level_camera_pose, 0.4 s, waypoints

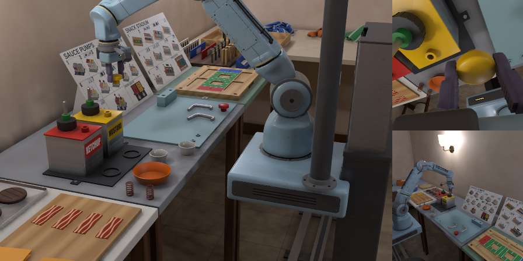R -268 468 1584, 0 100 0, 58 -1 82, 37. Base. Camera 688, 0 38 93, 100 1 0
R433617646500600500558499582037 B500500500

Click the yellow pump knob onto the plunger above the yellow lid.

R417611632500600500558500582028
